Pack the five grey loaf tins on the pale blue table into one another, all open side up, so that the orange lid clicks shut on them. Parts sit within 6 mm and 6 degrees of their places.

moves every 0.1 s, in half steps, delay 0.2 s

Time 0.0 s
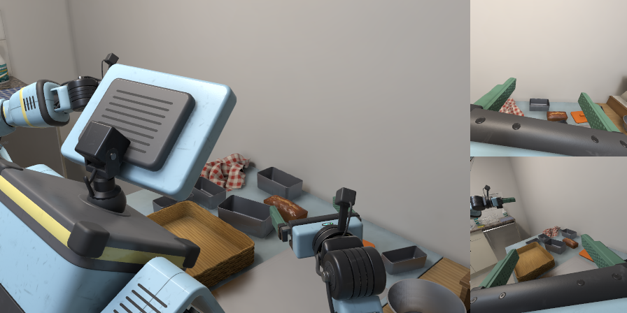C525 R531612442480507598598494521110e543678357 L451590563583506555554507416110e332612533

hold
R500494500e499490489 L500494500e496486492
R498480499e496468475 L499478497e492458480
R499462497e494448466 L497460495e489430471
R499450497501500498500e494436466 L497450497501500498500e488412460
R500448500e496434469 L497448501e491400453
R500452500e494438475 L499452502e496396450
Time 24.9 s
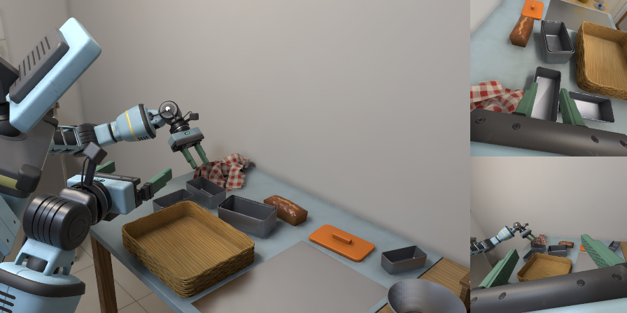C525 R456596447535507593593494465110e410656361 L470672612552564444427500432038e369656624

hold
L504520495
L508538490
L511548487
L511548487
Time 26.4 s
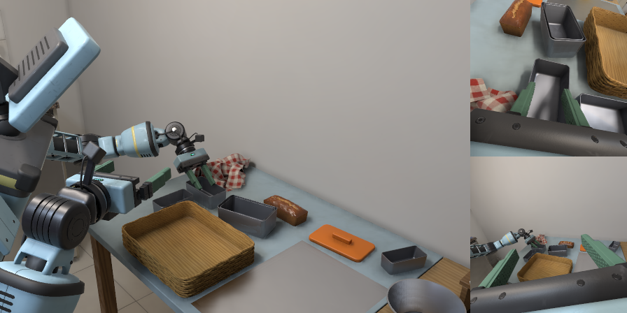C525 R455596447535507593593494465110e410656361 L474689606552564444427499432048e371663619

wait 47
L500472500
L503442497500498500500
L510418489501496498500
L518414477500494500500
L535426457500490500500
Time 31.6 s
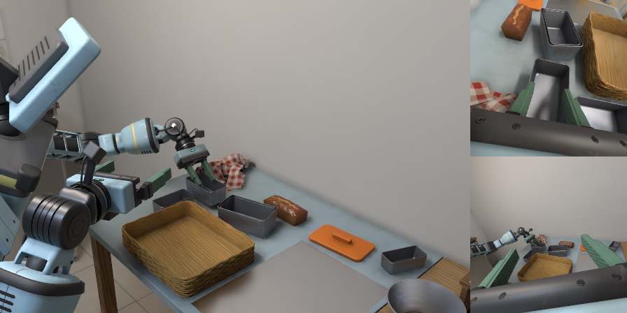C525 R455596447535507593594494465110e410656361 L475683606552564444427499431049e372661621

L551444437500484500500
L559466423500480500500
L566484417501478498500
L568494415501478498500
L566498417500480500500
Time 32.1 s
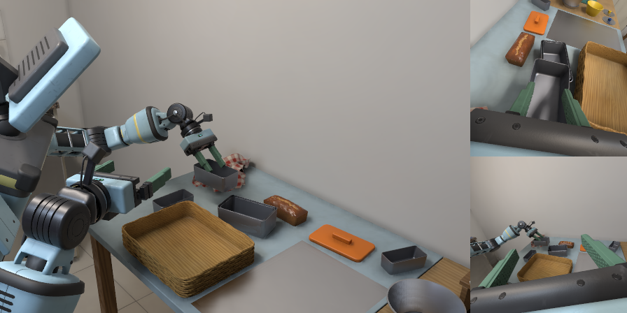C525 R455596447535507593593494465110e410656361 L485666592558565451436499423049e381657619

L552498433500484500500
L537498453501488498500
L518500477
L504500493498498499500
hold
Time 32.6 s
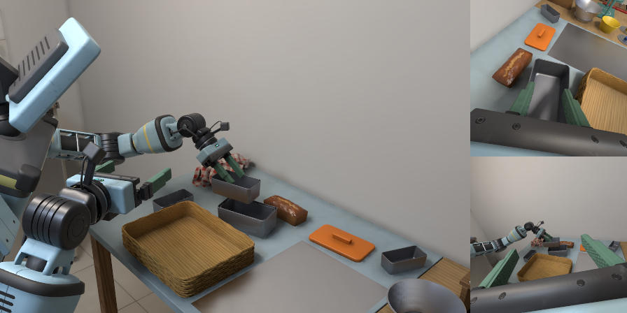C525 R455596447535507593593494465110e410656361 L501665573566564462450500413049e395658609

L500500500500500500500
hold
hold
L521504488
L540512475
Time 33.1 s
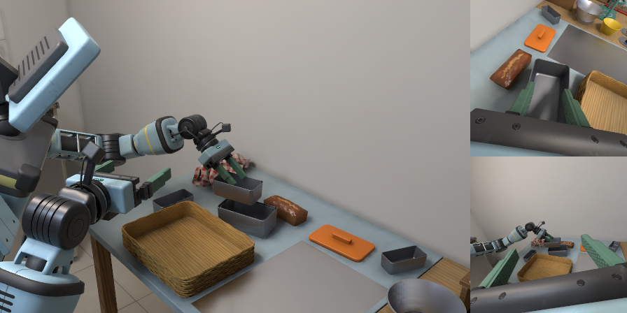C525 R455596447535507593593494465110e410656361 L502665572567564462451500413049e395658608

L535524476
L522532486500498500500
L510530495
L501526498
L498532499
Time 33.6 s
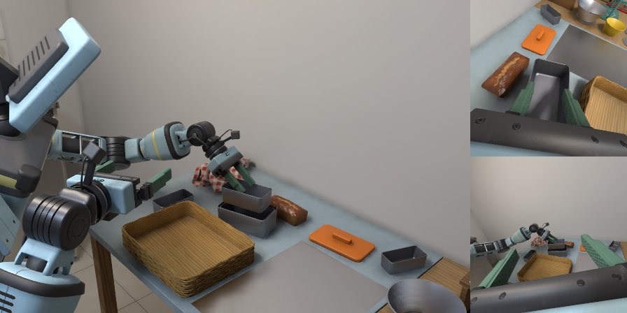C525 R455596447535507593593494465110e410656361 L509670568567564462451500413049e401659603

L500538500
L500542500
L500542500
L500540500
L498534499
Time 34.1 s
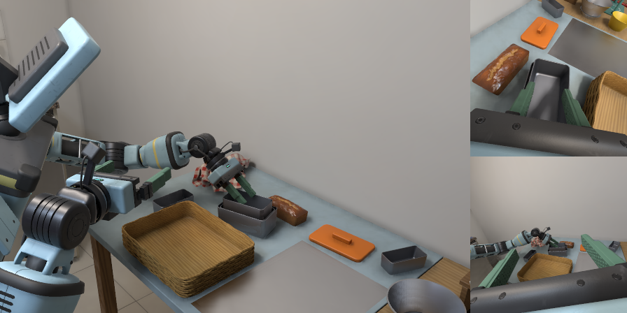C525 R455596447535507593593494465110e410656361 L509680567567564463451500413049e399663601

L500520500
hold
hold
hold
L500502500500500500490
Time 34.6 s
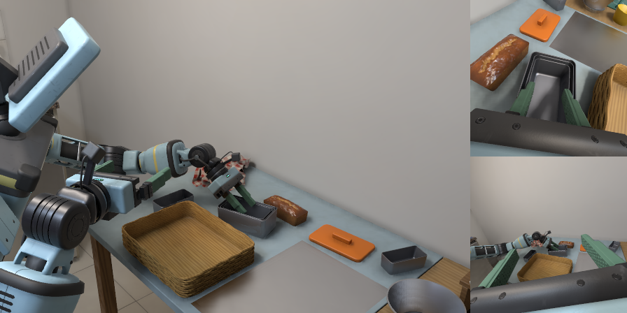C525 R455596447535507593593494465110e410656361 L509687567567564462451500413049e398665600

hold
hold
hold
L498484499e503500497
L498458499
L485444506502502501505
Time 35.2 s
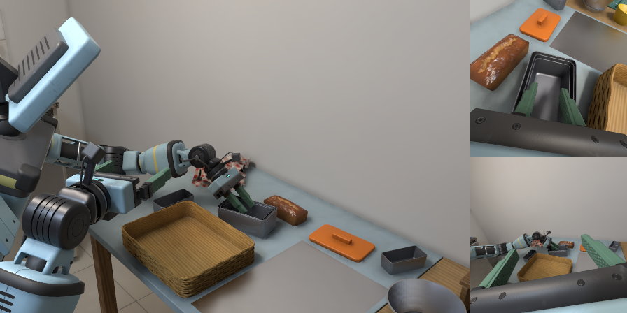C525 R455596447535507593594494465110e410656361 L509687567567564462451500413039e398665600

L460442518502506501500
L431458530499510502511
L411488538499512502500
L404506542501512503509
L402510541501514503500
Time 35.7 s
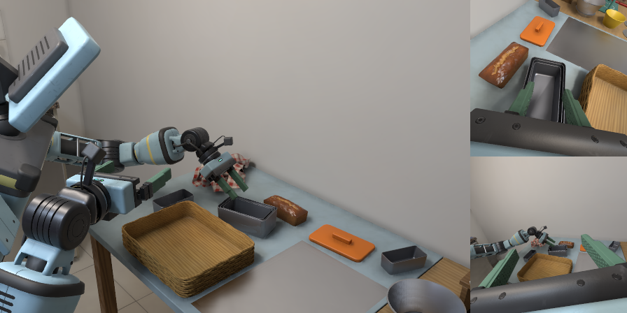C525 R455596447535507593594494465110e410656361 L501675571565565460448500415052e393662607

L401510539499514502509
L400510540499514502500
L399510542499514502508
L399510542499516502500
L402512541499514502509
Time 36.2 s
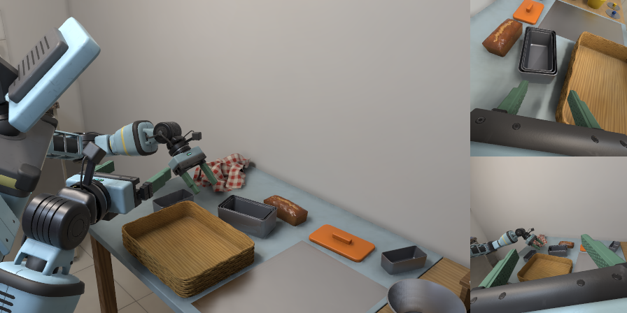C525 R455596447535507593594494465110e410656361 L474676582559566454438500421070e369661621

L402510541499514502500
L414508537499512502504
L434506528500510500500
L459504516500506500500
L483502507
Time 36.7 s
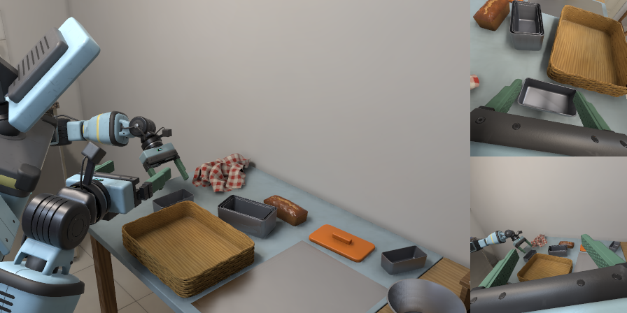C525 R455595447535506593594494465110e410656361 L448679593552567447429500430091e343649630

hold
hold
hold
hold
L514516490
L526530479
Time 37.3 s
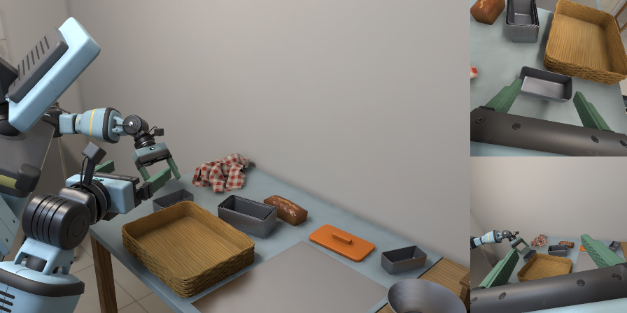C525 R455596447535507593594494465110e410656361 L442679595551567446427500432091e338643632

L529534476
L524534479502502501500
L516532482
L513526485500500500500
L507516492
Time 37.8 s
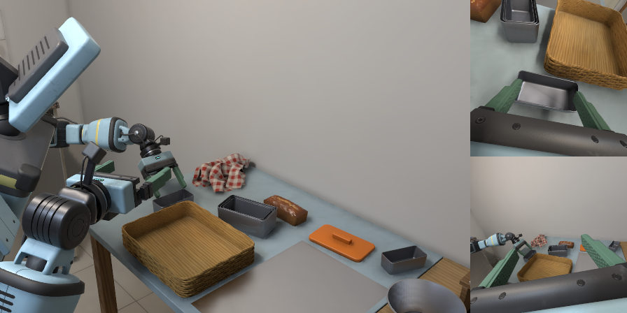C525 R455596447535507593593494465110e410656361 L448686590550567446426500432091e344653629

L501506498500500500517
L500502500
hold
L500502500
hold
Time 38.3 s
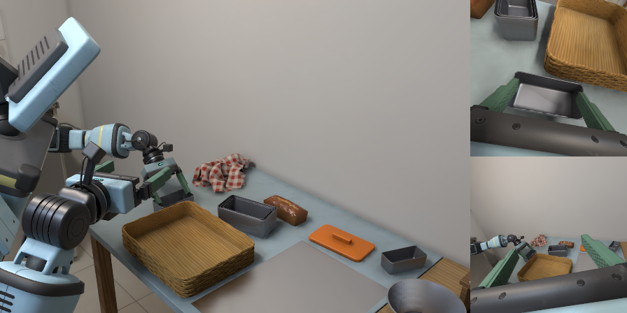C525 R455596447535507593593494465110e410656361 L450690588550567445426500432102e346656628

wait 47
L500474500
L500444500
L500422500
L502418501500498500500
L513422498500490500500
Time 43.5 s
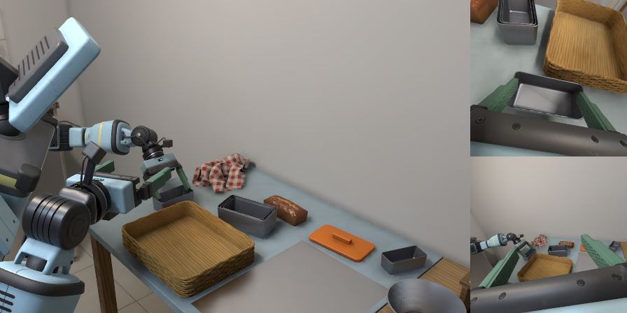C525 R455596447535507593594494465110e410656361 L450684588550567445426500432103e346654628

L525440494500480500500
L534466488500472500500
L540486488500466500500
L544496489500462500500
L544500487501462498500
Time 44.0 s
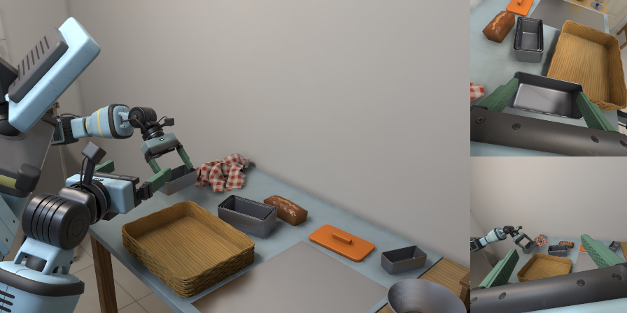C525 R455596447535507593593494465110e410656361 L454667587557568453437500423103e351650630

L542500489501462498500
L542500489500462500500
L542498489500462500500
L540498488500464500500
L539498490500464500500
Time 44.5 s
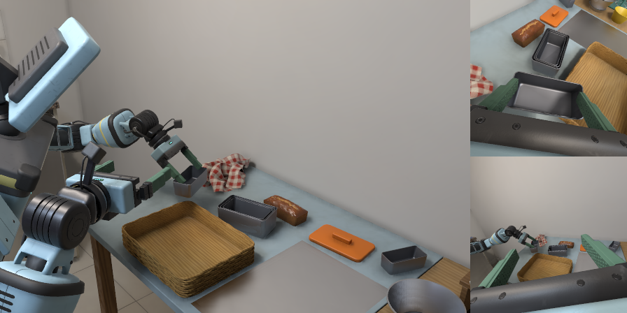C525 R455596447535507593593494465110e410656361 L466667584570567476468500405103e362656626

L539500490500462500500
L540500488500462500500
L540498488501462498500
L539498490501464498500
L537500489500464500500
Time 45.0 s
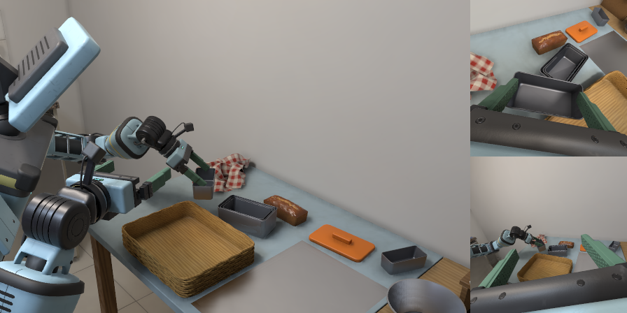C525 R455596447535507593593494465110e410656361 L477667581574568502503500400103e378663616

L535500489500462500500
L535498489500462500500e563480464
L537498489502464501500e561460474
L537498491502464501500e558456471
L534500488500464500500e558454465
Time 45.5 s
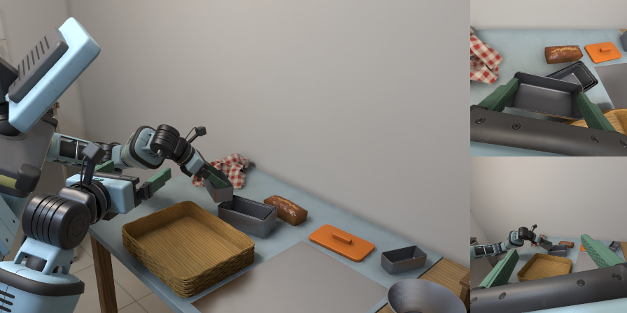C525 R455596447535507593593494465110e410656361 L488667578568567528538500408103e395663604

L534500488500462500500e554452465
L534500488500462500500e554452457
L534498488500464500500e552450452
L534498488500464500500e550448445
L532498487500466500500e545450441
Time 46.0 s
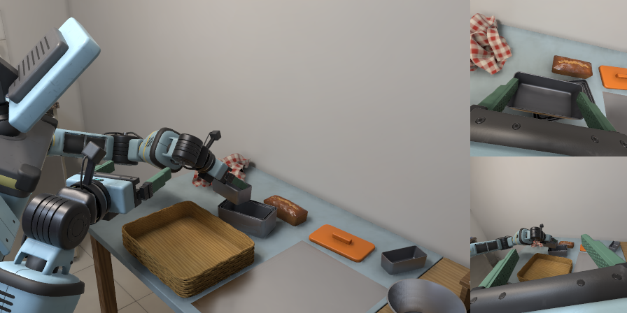C525 R455596447535507593593494465110e410656361 L498667575554567551569500427103e411650594

L525498489500472500500e534462448
L518498491501480498500e522476459
L508500494501490498500
L503498499500498500500
hold
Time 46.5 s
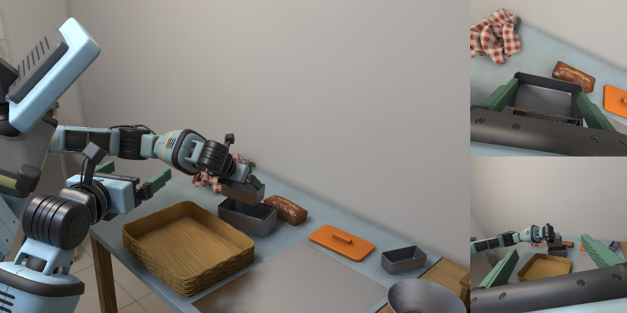C525 R455596447535507593593494465110e410656361 L505667572537567564587500450103e422639580

hold
hold
L509514491e505494491
L518526483500502500500e508490482
L514528484e508490484
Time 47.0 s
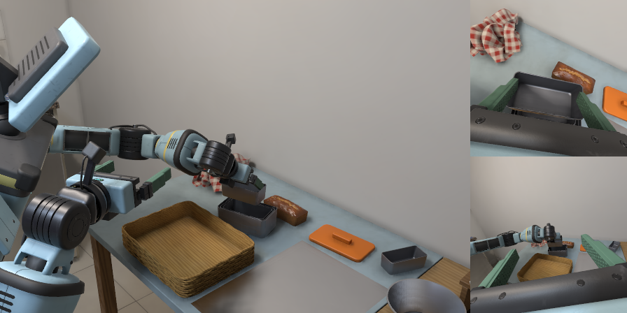C525 R455596447535507593594494465110e410656361 L506666572536567565587500451103e423639579

L506526494e502494494
L501526498e500496500
L498524499e499498502
L500528500e500498500
L500536500e501498498
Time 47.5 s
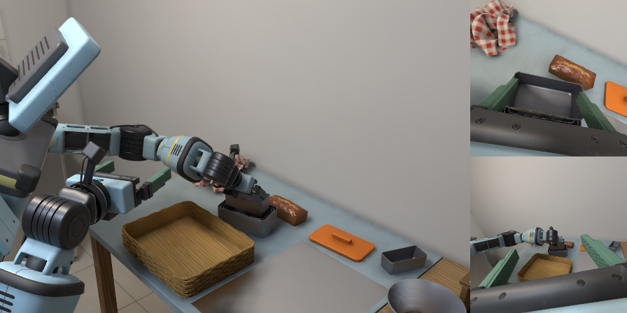C525 R455596447535507593593494465110e410656361 L508674569537567564587500450103e424637576

L500538500e501498498
L500538500e501498496
L500534500e502498494
L500528500
L500518500
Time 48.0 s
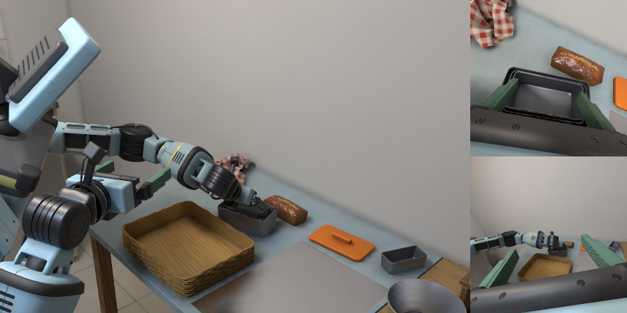C525 R455596447535507593593494465110e410656361 L508684569537567564587500450103e424636575

hold
hold
hold
L498504499499500502490
L498504499499500502490
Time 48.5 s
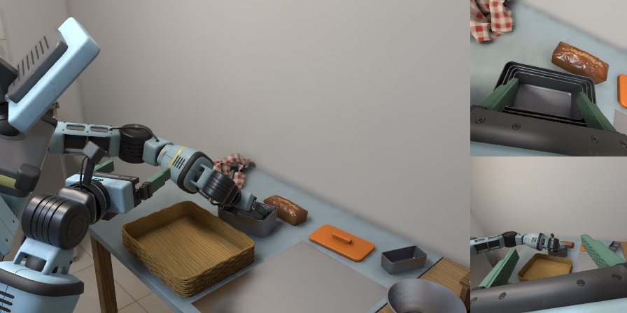C525 R455596447535507593593494465110e410656361 L509687569537567564587499450103e424637575

L498504499501500503490
hold
L500486500
L500464500
L504446506500506500485
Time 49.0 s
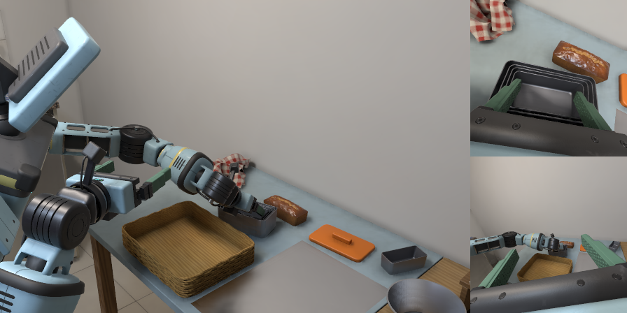C525 R455596447535507593594494465110e410656361 L508687569537567565587500450093e424637574

L513438519501516498500
L520450528503524497481
L525474534504528495500
L526490536504532495478
L526496536506534496500
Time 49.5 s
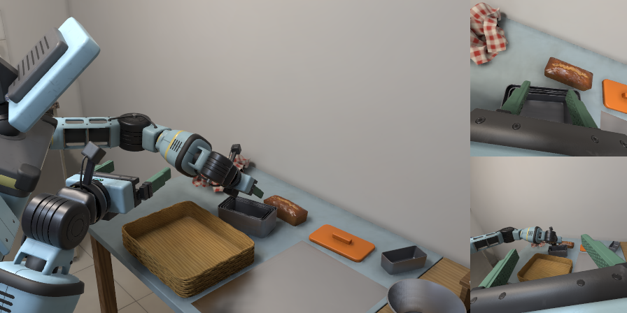C525 R455595447535507593594494465110e410656361 L512674573547565560579500439060e423631581

L525496534506532496479
L525498534504532495500
L523498531504528495489
L516500522503520497500
L508500513501514498500
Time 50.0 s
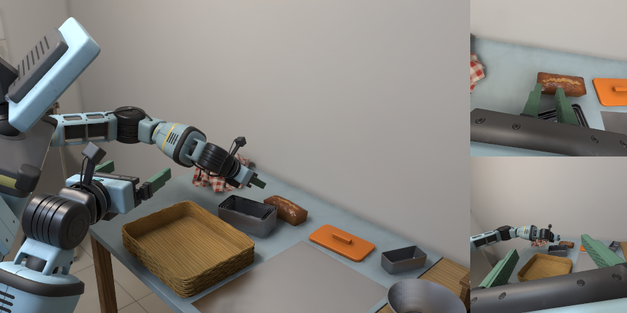C525 R455596447535507593594494465110e410656361 L519672583566560546557500418018e417630594

hold
L502500501
hold
hold
hold
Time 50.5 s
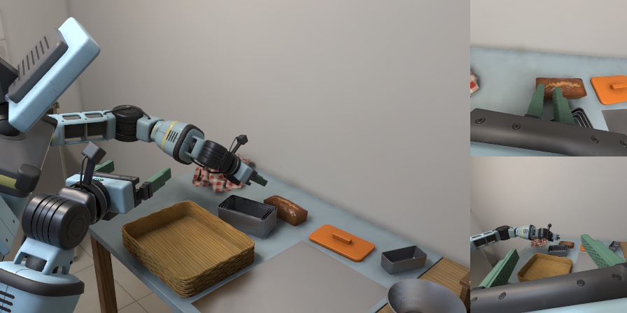C525 R455596447535507593593494465110e410656361 L521672586570559541550500414016e414630598

B501500500
B505497498
L500500500 B512491495
B520485491
B528480488
B534475485
B539471483
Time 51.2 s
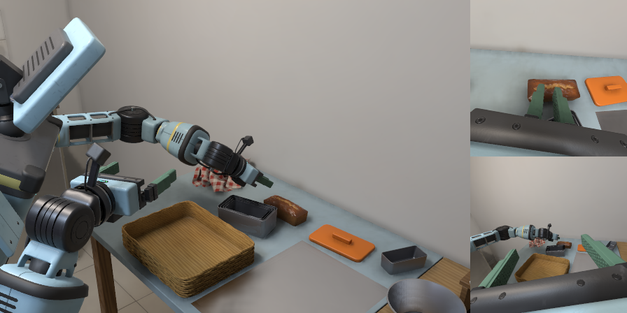C525 R459595444537507593593494464110e414656357 L527672581571559540549500413016e421630595

B544468481
B547466479
B548465478
B548464479
B547465480
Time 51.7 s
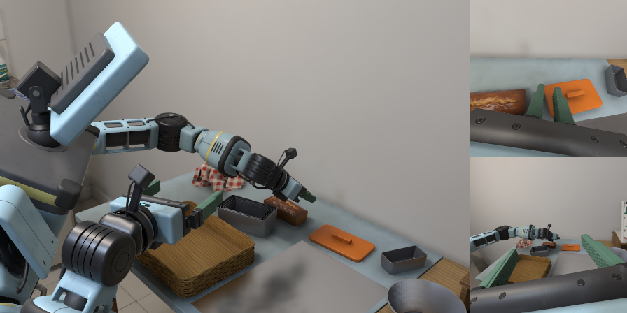C525 R482596424543507590590494457110e430656342 L559672557573559535543500410016e454630578

B544467480
B540470482
B535475484
B529479487
B521485491
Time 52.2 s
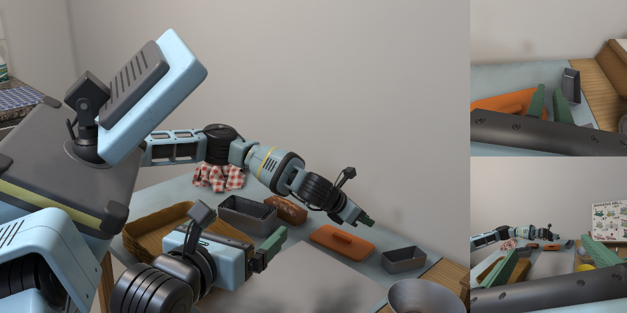C525 R506596400550507586587494450110e447656322 L593673526575559529536500407016e489630556

B514490494
hold
hold
hold
hold
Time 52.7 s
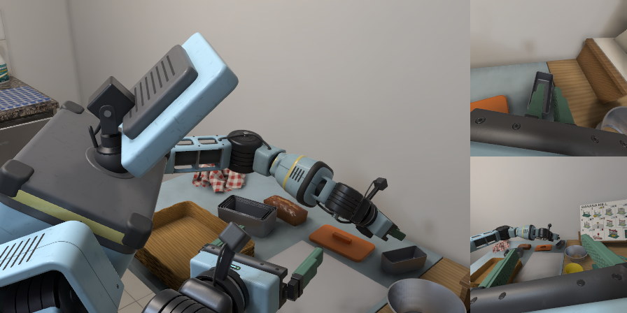C525 R515596390553507585585494448110e454656314 L606673513576559527533500406016e504630546

hold
hold
hold
hold
L509520505
